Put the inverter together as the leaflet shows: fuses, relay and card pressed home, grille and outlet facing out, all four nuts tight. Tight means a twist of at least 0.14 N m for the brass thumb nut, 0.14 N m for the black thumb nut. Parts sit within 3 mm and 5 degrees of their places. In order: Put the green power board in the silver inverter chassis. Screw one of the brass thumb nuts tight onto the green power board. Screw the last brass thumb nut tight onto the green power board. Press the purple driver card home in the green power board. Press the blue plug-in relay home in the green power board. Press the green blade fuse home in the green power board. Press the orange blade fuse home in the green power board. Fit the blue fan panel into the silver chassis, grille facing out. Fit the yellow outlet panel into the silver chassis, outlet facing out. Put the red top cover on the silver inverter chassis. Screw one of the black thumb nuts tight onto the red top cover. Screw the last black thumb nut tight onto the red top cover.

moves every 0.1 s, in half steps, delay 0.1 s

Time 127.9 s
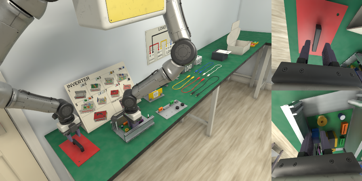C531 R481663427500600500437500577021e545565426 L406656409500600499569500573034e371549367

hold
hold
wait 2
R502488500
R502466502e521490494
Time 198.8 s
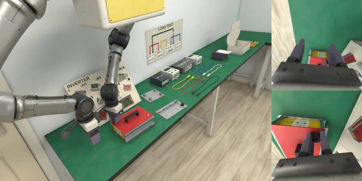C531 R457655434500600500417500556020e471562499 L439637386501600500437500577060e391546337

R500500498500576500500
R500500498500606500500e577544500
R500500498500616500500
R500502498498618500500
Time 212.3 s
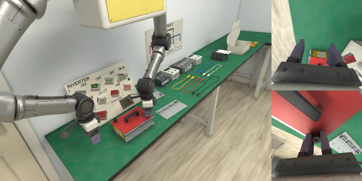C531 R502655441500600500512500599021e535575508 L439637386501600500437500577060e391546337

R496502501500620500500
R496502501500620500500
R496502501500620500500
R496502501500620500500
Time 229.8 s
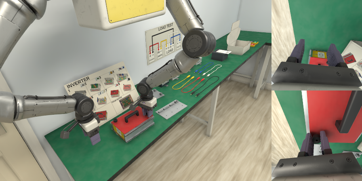C531 R502656441500600500430500571020e556553416 L439637386501600500437500577060e391546337

R498500500500614500510e500502502
R498500500500578500508e503502504
R498500500500532500500
hold
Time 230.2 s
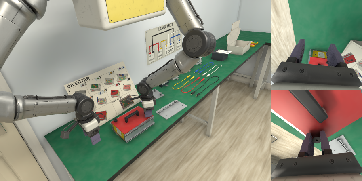C531 R502656441500600500489500599021e556553415 L439637386501600500437500577060e391546337

hold
hold
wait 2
R500498500500462500500e526512530
R500498500500422500500
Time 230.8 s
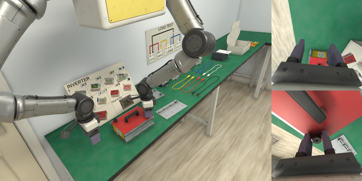C531 R502656441500600500490500599028e556553415 L439637386501600500437500577060e391546337

R500498502500396500500e556532583
R500500500500384500500
R500500500500380500500e544536604
R500500500500380500500
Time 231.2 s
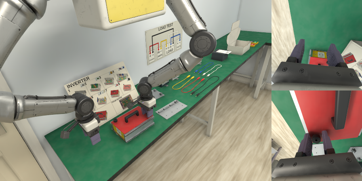C531 R502655441500600500428500569028e566560431 L439637386501600500437500577060e391546337

R500500502500382500500e520532606
R500500500498382500500
R500502500498380500500
R500500500498380500500e489524596
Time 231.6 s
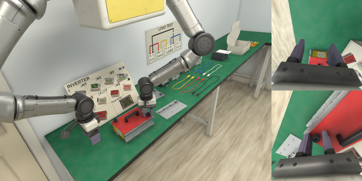C531 R502655441500600501401500487028e571566454 L439637386501600500437500577060e391546337

R500500500500380500500
R500500500500380500500
R500500498500380498500e467518584
R500500500500382498500
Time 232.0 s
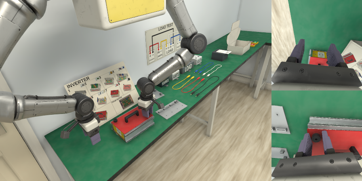C531 R502655441500600501449500414028e567571473 L439637386501600500437500577060e391546337

R498502502500382500500
R500500500498380500500
R500500500498380500500e448510571
R498500500500380500500
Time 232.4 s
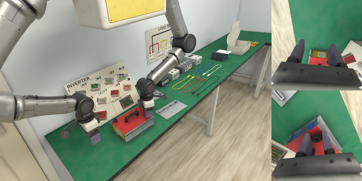C531 R502655441500600500535500406028e559574488 L439637386501600500437500577060e391546337

R498500500500380500500
R500500498500380498500
R500500500500380498500e430502552
R498500500498380500500
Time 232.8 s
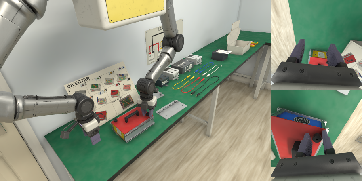C531 R502655441500600500595500469028e546575501 L439637386501600500437500577060e391546337

R498500500498382500500
R500500498500382500500
R500500498500380500500e408494531
R500500500500380500500
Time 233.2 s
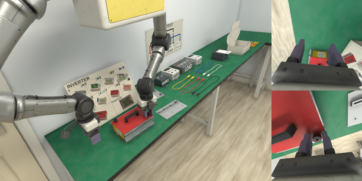C531 R502655441500600500584500555028e530575510 L439637386501600500437500577060e391546337

R498500502500382500500e440492515
R500500500500386498500e480496504
R504500497500386498500e494500501
R500500500500388500486e496500501
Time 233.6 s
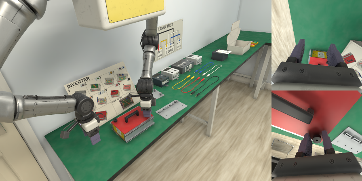C531 R502655441500600500511500599028e517573513 L439637386501600500437500577060e391546337

R498498500500424500500e500500500
R500498500500470500500
hold
R500500500500500500500
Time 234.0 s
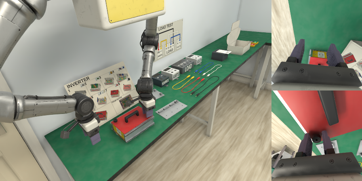C531 R502655441500600500457500590028e516573513 L439637386501600500437500577060e391546337

hold
R500500500500502500500
R498500500500538500494
R498500500500584500500
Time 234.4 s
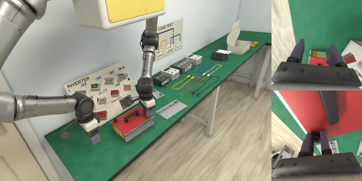C531 R502655441500600500457500590020e516573513 L439637386501600500437500577060e391546337

R498500500500610500500
R500500500500616500500
R500502498500616500500
R498502498500614500500
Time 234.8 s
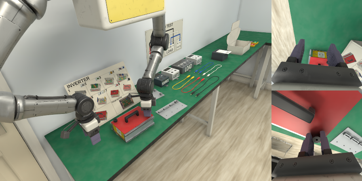C531 R502655441500600500528500596020e533575509 L439637386501600500437500577060e391546337

R498502498500614500500
R498502498500614500500
R498502498500614500500
R498502498500614500500
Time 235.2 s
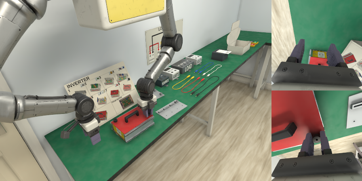C531 R502655442500600500591500542020e548575500 L439637386501600500437500577060e391546337

R497502496500616500500
R495502497500616500500
R495502497500614500500
R495502497500614500500e535490435
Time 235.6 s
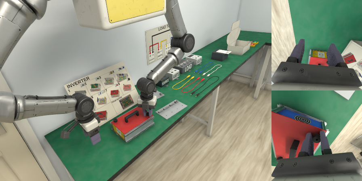C531 R502655442500600500591500458020e560574487 L439637386501600500437500577060e391546337

R495502497500616500500
R494502499500616500500
R494502499500614502500
R494502499500614502500
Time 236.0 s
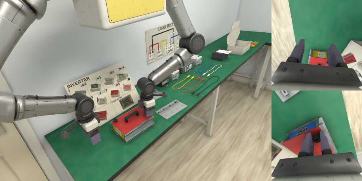C531 R503655441501600500528500404020e567571472 L440637386501600500437500577060e391546337

R494502499500616502500
R494502499500616500500e502480412
R494502499500614500500
R494502501500614500500
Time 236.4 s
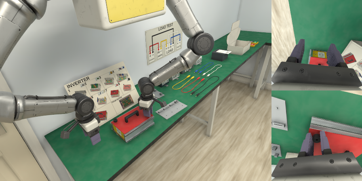C531 R503655441500600500445500416020e571566454 L439637386501600500437500577060e391546337

R494502501500616500500
R494502501502616500500e467470402
R494502501502616500500
R494502501500614500500
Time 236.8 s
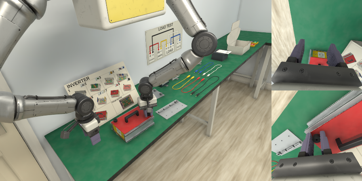C531 R502655441500600500401500486020e567560433 L439637386501600500437500577060e391546337

R496502501500614500500
R496502501500616500500e453478444
R496502501500618500500e483494483
R496502501500616500500e496502501
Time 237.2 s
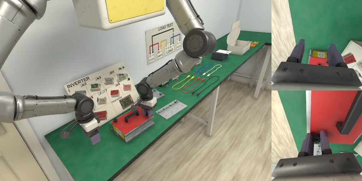C531 R502655441501600500424501565021e556553416 L439637386501600500437500577060e391546337

R496502499500580502500e498502502
R494500499500532502500
R494500499
R494500499500502500500
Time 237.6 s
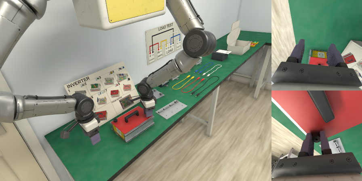C531 R503656441500600500471500596019e557553416 L439637386501600500437500577060e391546337

hold
hold
R494500499500518502500e493500495
R494500499500536502500e493500495
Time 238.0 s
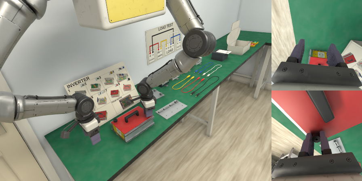C531 R503656441501600500471500596019e556553416 L439637386501600500437500577060e391546337

R494500499500534502500e496500499
hold
hold
R496500501498502500500
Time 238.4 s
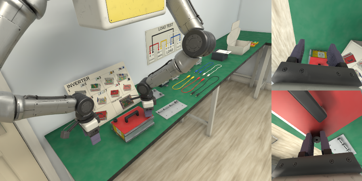C531 R502656441500600500489500599020e556553415 L439637386501600500437500577060e391546337

hold
hold
R496500501500502502510
R496500501500502502509
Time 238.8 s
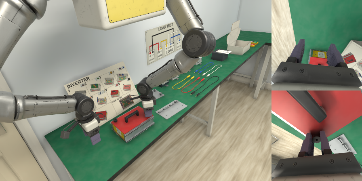C531 R502656441500600500490500599020e556553415 L439637386501600500437500577060e391546337

hold
hold
hold
hold
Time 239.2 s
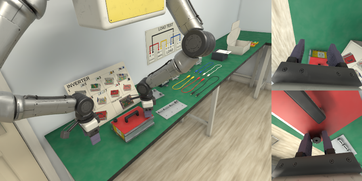C531 R502656441500600500490500600029e556553415 L439637386501600500437500577060e391546337

hold
R500482498
R500460500
R506436501
R511418504500500500516e532458476
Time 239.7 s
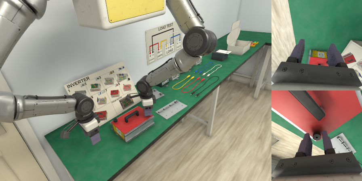C531 R502651441500600500491500600029e557551413 L439637386501600500437500577060e391546337

R524412508e543452482
R539416513e551448488
R556430518e557450498
R565448522e561456509
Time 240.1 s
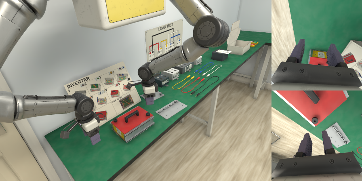C531 R507633443500600500491500600029e565541409 L439637386501600500437500577060e391546337

R559472522
R543494514
R524504508
hold
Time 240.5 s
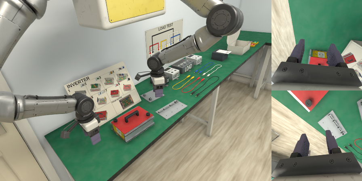C531 R519626447500600500491500600045e576534411 L439637386501600500437500577060e391546337

hold
hold
hold
hold
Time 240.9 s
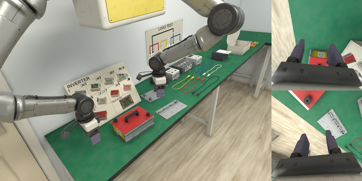C531 R520627448500600500491500600045e576533412 L439637386501600500437500577060e391546337

hold
hold
hold
hold
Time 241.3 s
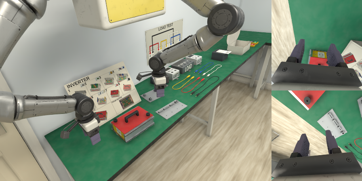C531 R520627448500600500491500600045e576533412 L439637386501600500437500577060e391546337

hold
hold
hold
hold
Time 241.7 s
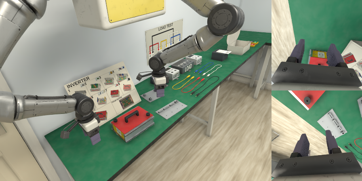C531 R520627448500600500491500600045e576533412 L439637386501600500437500577060e391546337

done
